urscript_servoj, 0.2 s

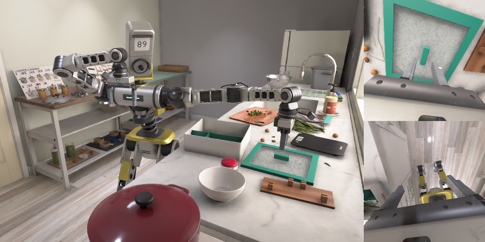R joints 125 8 -79 98 -53 99 -83, 276 38 215, 0 0 -100, 0 -100 0, 110. L joints 38 99 -31 48 90 -100 31, 221 739 78, 0 0 -100, 98 -21 0, 38. Torso joints 353. Base. Camera 1234 639 504, -90 -30 -33, -31 95 0
servoj([2.1741, 0.1404, -1.3786, 1.7171, -0.9306, 1.7216, -1.4547]) # right
rq_move(0) # right
servoj([0.6598, 1.7253, -0.5334, 0.8393, 1.5739, -1.7482, 0.5425]) # left
rq_move(167) # left
set_torso([0.353])
set_base([0.000, 0.000, 0.0000])

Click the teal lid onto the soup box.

servoj([0.6964, 1.7409, -0.6703, 0.8656, 1.6489, -1.6781, 0.5349]) # left
